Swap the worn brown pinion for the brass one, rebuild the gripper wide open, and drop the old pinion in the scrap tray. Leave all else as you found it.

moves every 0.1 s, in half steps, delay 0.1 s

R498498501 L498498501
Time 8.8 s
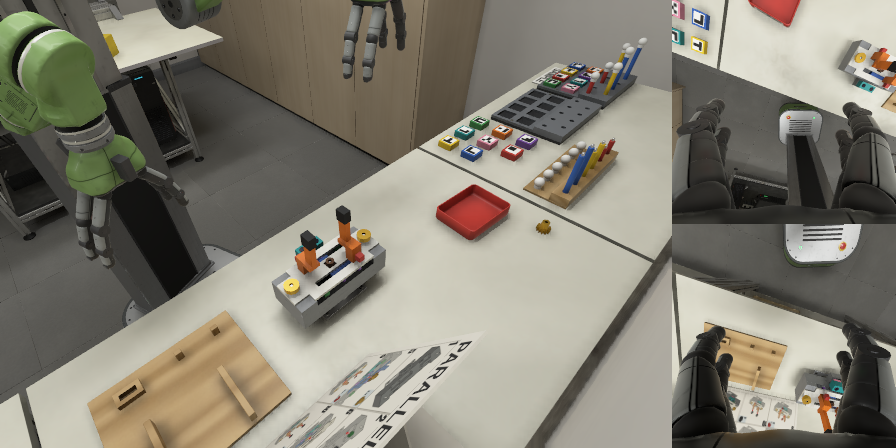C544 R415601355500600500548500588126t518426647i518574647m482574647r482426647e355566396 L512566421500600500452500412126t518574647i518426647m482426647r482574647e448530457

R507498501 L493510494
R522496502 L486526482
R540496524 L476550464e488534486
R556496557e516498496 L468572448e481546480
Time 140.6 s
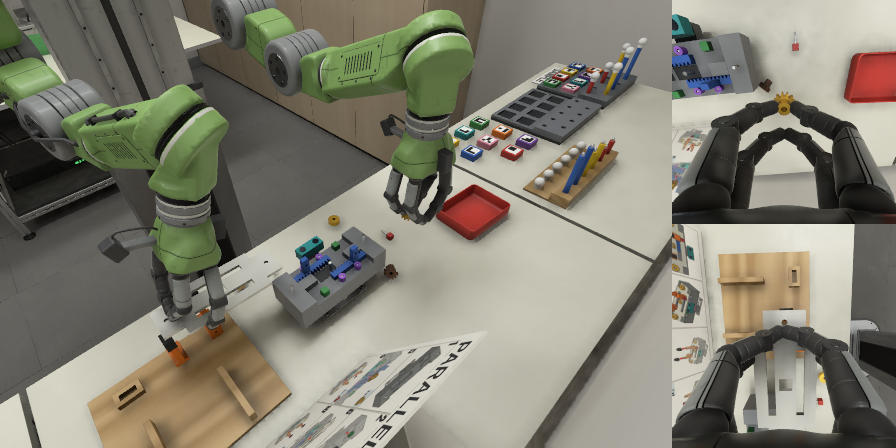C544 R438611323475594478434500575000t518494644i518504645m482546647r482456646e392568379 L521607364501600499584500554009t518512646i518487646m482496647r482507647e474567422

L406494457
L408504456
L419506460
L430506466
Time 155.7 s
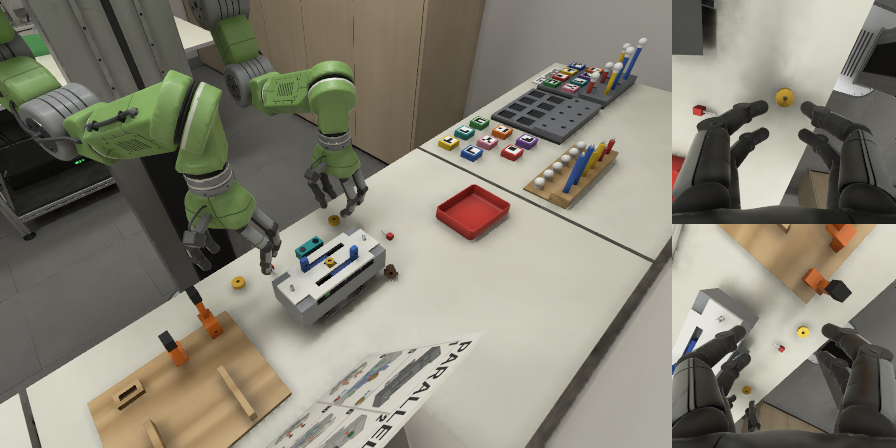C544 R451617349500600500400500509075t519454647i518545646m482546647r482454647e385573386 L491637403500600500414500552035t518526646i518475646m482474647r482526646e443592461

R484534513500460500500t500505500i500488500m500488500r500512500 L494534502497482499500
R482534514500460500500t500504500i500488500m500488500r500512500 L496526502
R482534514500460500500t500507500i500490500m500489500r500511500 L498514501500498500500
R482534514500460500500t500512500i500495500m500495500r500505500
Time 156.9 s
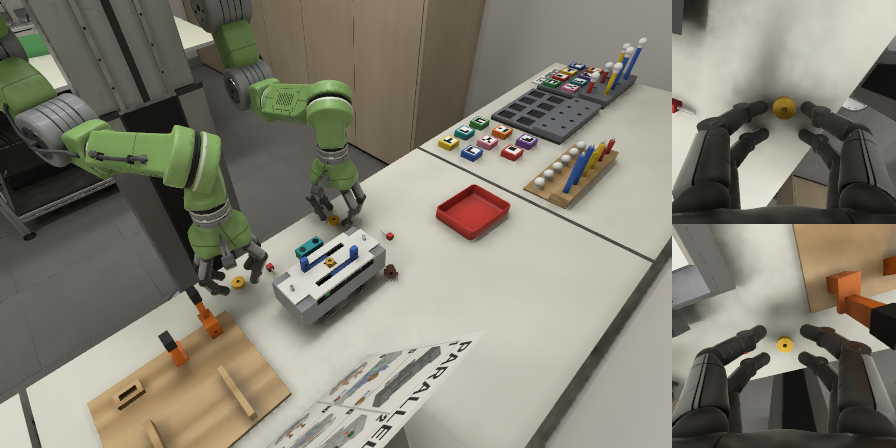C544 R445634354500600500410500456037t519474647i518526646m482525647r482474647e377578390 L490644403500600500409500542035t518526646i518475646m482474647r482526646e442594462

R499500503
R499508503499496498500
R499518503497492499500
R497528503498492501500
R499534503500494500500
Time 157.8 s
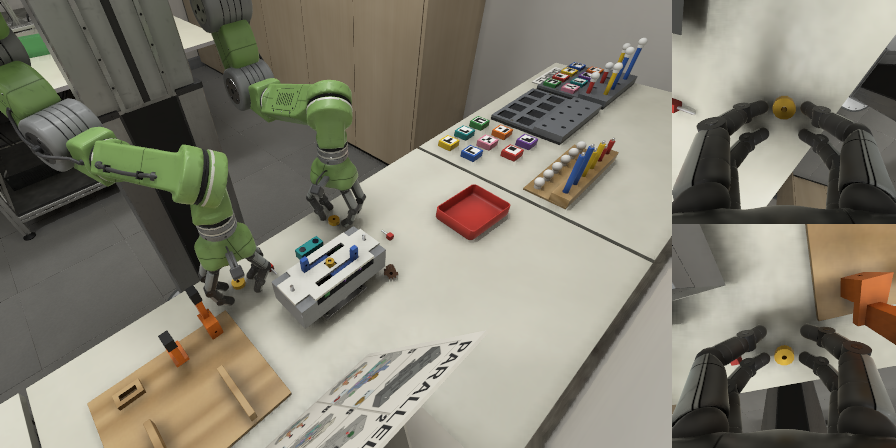C544 R445643354500600500413500451037t519474647i518526646m482526647r482474647e377581391 L490644403500600500409500542035t518526646i518475646m482474647r482526646e442594462

hold
hold
Rt500505500i500495500m500495500r500505500 Lt500496500i500504500m500505500r500496500
Rt500510500i500490500 Lr500490500
Rt500505500i500496500m500495500r500505500 Lt500496500i500504500m500505500
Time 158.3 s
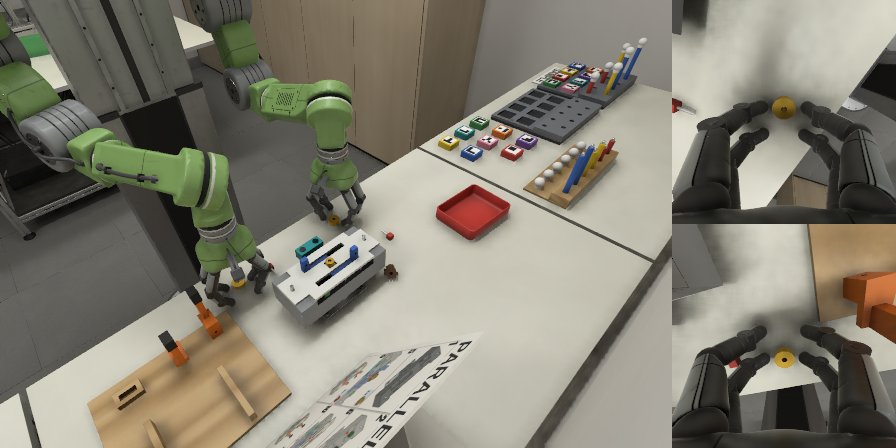C544 R445643354500600500413500451031t519477647i518524646m482524647r482476647e377581391 L490644403500600500409500542031t518523646i518476646m482476647r482524646e442594462

Rt500505500i500495500m500495500r500505500 Lt500496500i500504500m500505500r500496500
Ri500497500m500495500r500505500 Lt500496500i500504500m500505500r500498500
Rt500503499i500496499m500497499r500503499 Lt500496500i500504500
Rt500504498i500493497m500493497r500507497 Lt500499499i500502499m500502499r500498499
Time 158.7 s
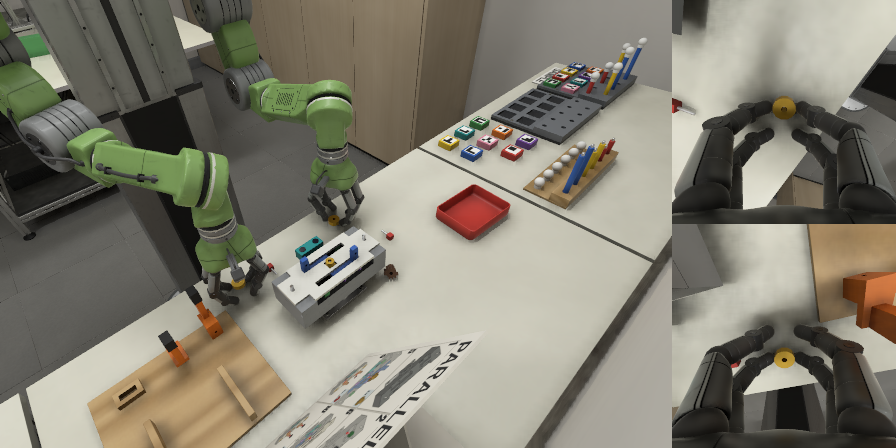C544 R445643354500600500413500451018t519483647i518518646m482520647r482480647e377581391 L490643403500600500409500542023t518519647i518480647m482482647r482517646e442594462

Rm500492497 Lt500495498i500507497m500506497r500493498
R499496503t500504499i500494498m500491497r500509497 L498496501i500508497m500506497r500493498
R499492503i500497500 L498492501m500505499
R498482501 L498482501t500494498r500497499
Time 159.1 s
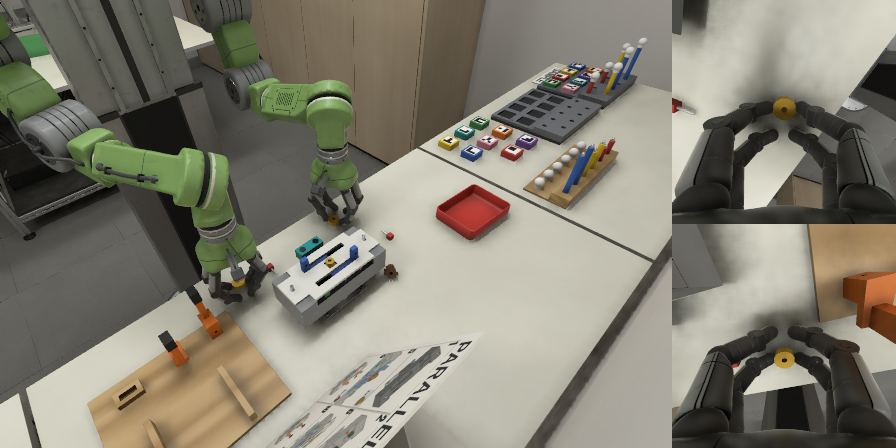C544 R445643354500600500413500451007t519488645i518511644m482519646r482481646e377581391 L490643403500600500409500542022t518519646i518481646m482488644r482511644e442594462

R498468501 L500470500i500508498m500502500
R503454497500508500500 L504452494500504500500
R509444490500520500500t500495502i500506502m500497500r500503500 L510438483500510500500r500499500
R517442484500530500500m500496501 L521426467500516500500
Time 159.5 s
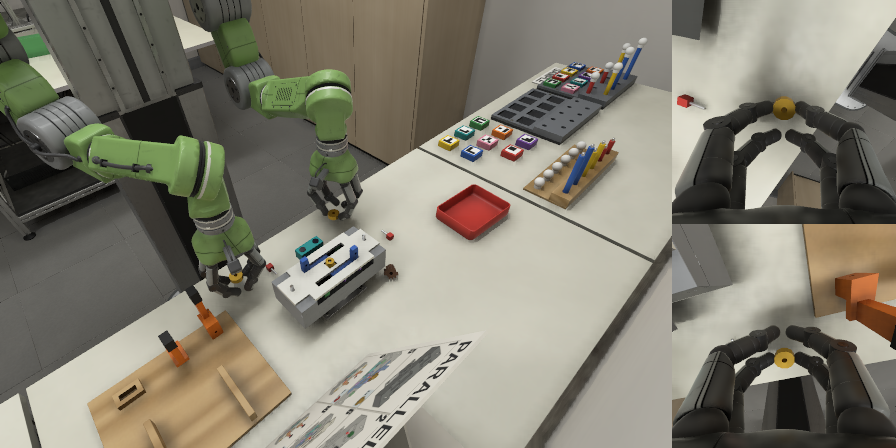C544 R445636354500600499411500454006t519489645i518510644m482519646r482481646e378578390 L491636402500600500410500544021t518519646i518481646m482490644r482509644e444591459

R520444481500534500500i500505502r500504500 L529418451500520500500
R521448478500536500500m500494499r500505500 L535422438500520500500
R525450477500538500500r500506499 L538436424500516500500
R538450471500536500500m500493498r500507499 L539454417500512500500
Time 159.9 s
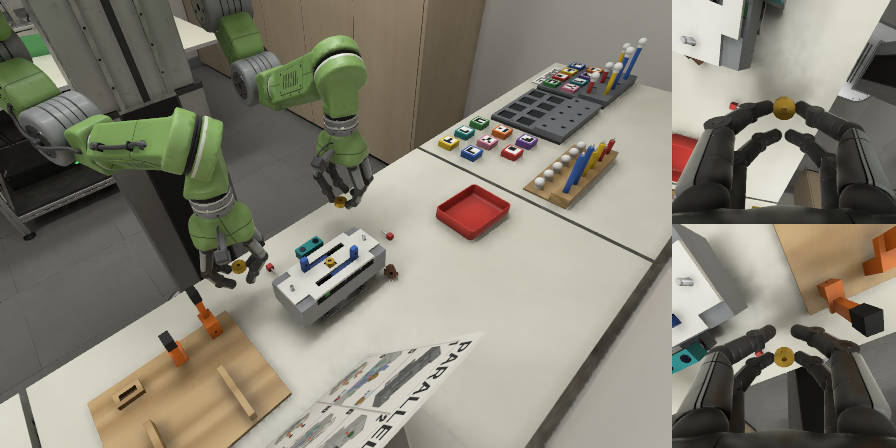C544 R449626350500600499403500474016t519484646i518516646m482519648r482480648e382576388 L496622393500600500416500554021t518519646i518481646m482490644r482509644e451585450

R556452462500530500500 L536470414
R572460455500522500500m500493498r500508498 L531488424
R579474454500512500500m500492497 L525500440
R573488461r500509497 L517510463
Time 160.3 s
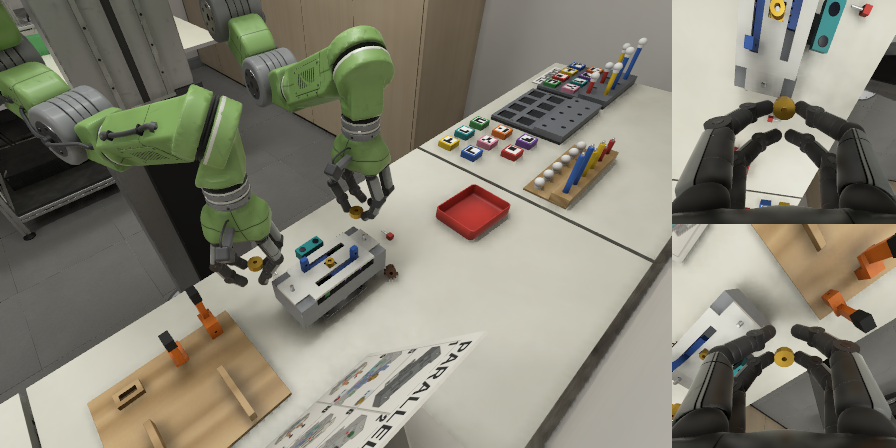C544 R462617341500600500400500497016t519484646i518516646m482519648r482481648e399569378 L504616374500600500419499558021t518519646i518481646m482490644r482509644e463579432

R555500471m500491497 L506514484
R534508484m500491497r500510496 L499512498
R513514495
R500512500m500490496r500510496
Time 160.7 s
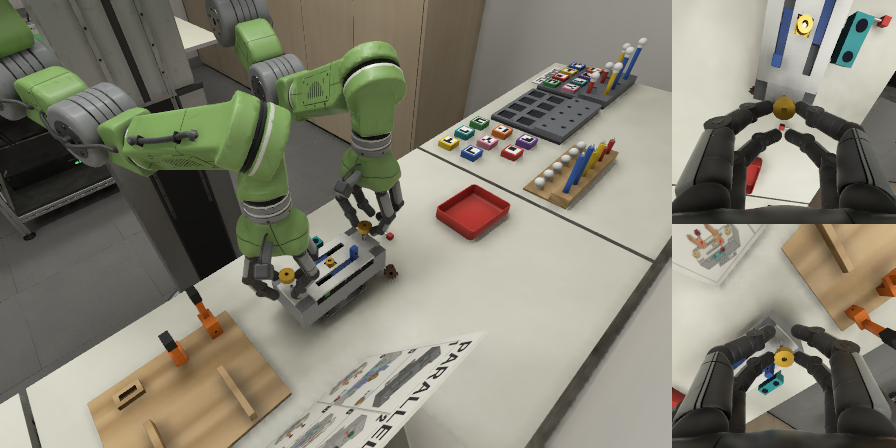C544 R473617335499600500400499498016t519484646i518516646m482519648r482481648e407568373 L506619371500600500419500558021t518519646i518481646m482490644r482509644e464581431

R496506502m500489496r500511496 L496498502
R498502501
Rm500488496
Rr500512495
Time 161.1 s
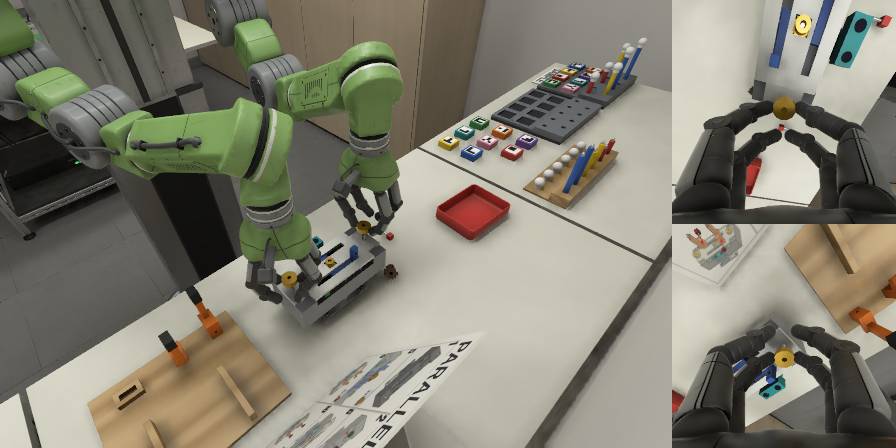C544 R472619335500600499400500498016t519484646i518516646m482519647r482481647e406568374 L505619371500600500419500558021t518519646i518481646m482490644r482509644e464581431

hold
Rm500487495r500513495
hold
Rm500486495 L498500501
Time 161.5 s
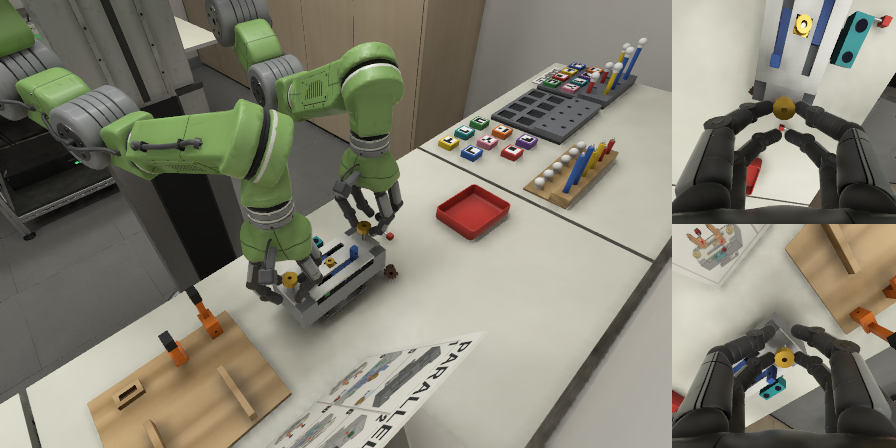C544 R473619335500600499400500498016t519484646i518516646m482519647r482482647e406568374 L505619371500600500419500558021t518519646i518481646m482490644r482509644e464581431

R498504501r500514495 L497504499
R500508500 L498508496
R500514500m500485494 L499514498
R500514500r500515495 L498516501
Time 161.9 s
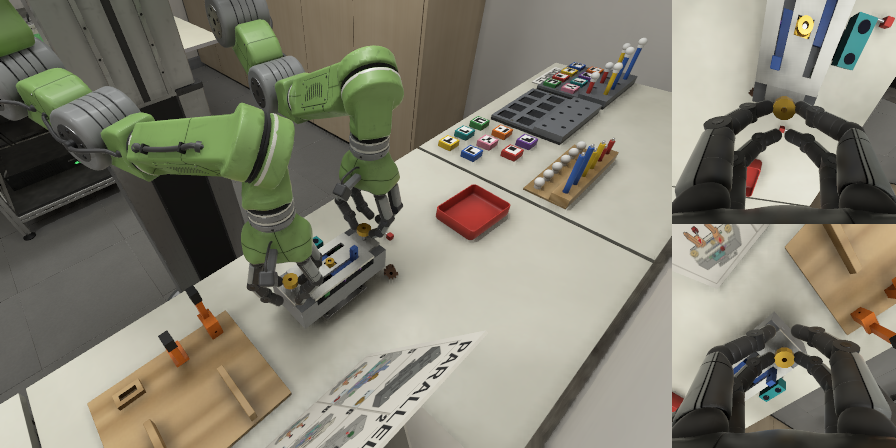C544 R473620335500600500400500498016t519484646i518516646m482519647r482482647e406569374 L506621370500600500419500558021t518519646i518481646m482490644r482509644e464582431

R498510501m500484494 L496510502
Rr500516495 L498502501
Rm500483494
Lt500495499i500507498m500499500r500501500
Rt500497500i500504500m500486494r500513494 Lt500497500i500504499r500502501
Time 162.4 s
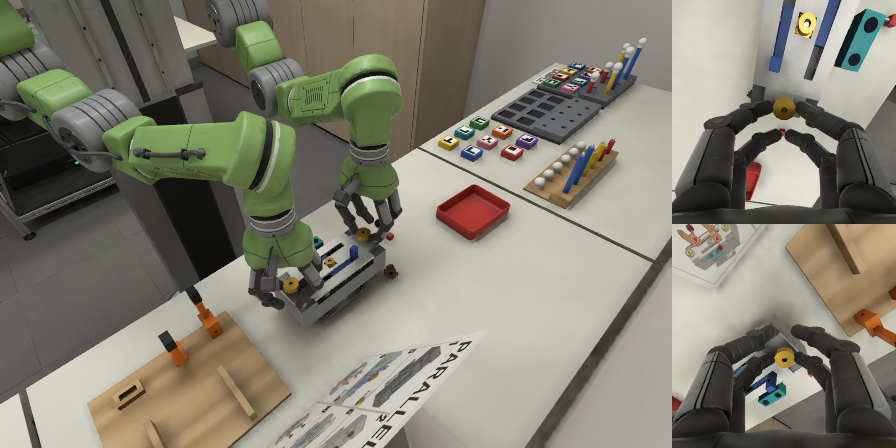C544 R473622335500600499400500497016t519484647i518516646m482519647r482482647e406570374 L505622370500600500419500558022t518519646i518481646m482490644r482509644e464583431

R498500501t500493500i500508500m500490495r500508495 Lt500499500i500501500r500501500
Rm500491495r500507495 Lt500500499i500499500
Rt500496500m500492496r500507496 Lt500501499i500499500m500499500
Rm500493496r500506497 Lt500502500i500498500m500498500r500502500
Rm500494497r500505498 Lt500502500i500498500m500497500r500503500
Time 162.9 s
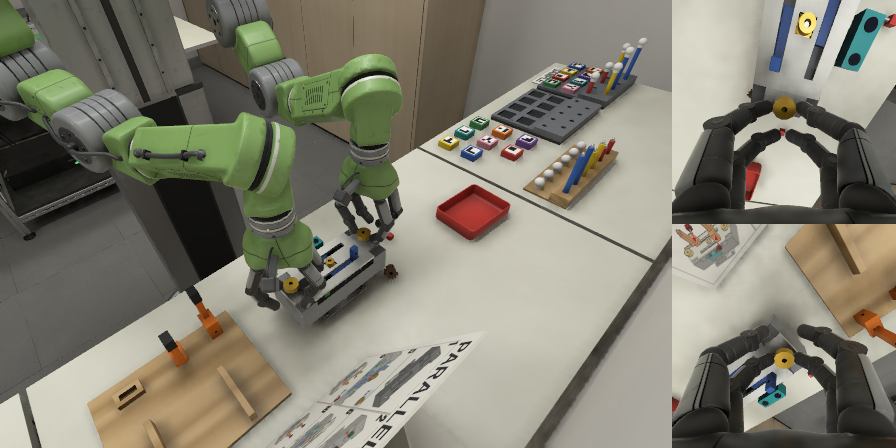C544 R473622335500600499400500497031t519477647i518523646m482519645r482481645e406570374 L505622370500600500419500558025t518521646i518479646m482489644r482510644e464583431

Rm500495498r500504498 Lt500503500i500497500m500496500r500504500
R499496503502500499500 Lt500502500i500499500m500492501r500508501
Rm500496499r500503499 Li500499500m500492502r500509502
Rm500497499r500502500 Lm500493502r500508502
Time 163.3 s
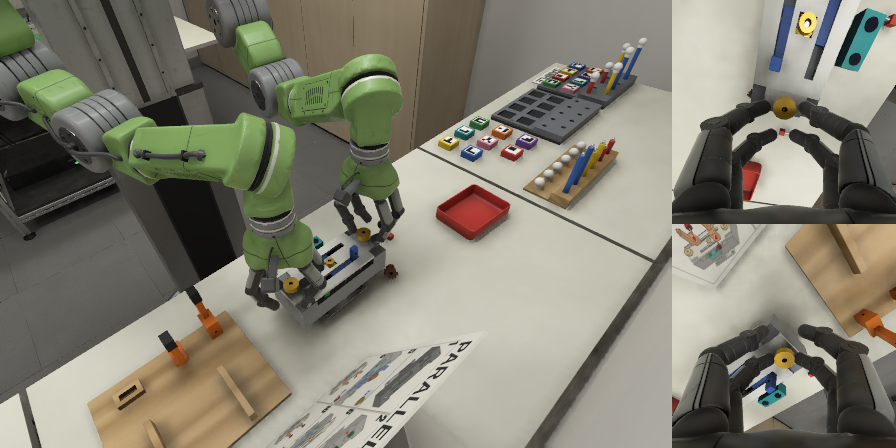C544 R473622335500600500400500497031t519477647i518524646m482520645r482481645e406570373 L505622370500600500419500558030t518523646i518477647m482482645r482518645e464583431

R498496501m500497499r500501500
R498488501m500498500r500501500 L498488501m500497501r500503501
R498478505500498500500r500500501 L496478500500498500500
R497478519500484500500m500499500r500499501e502494499 L488478488500484500500e502482488
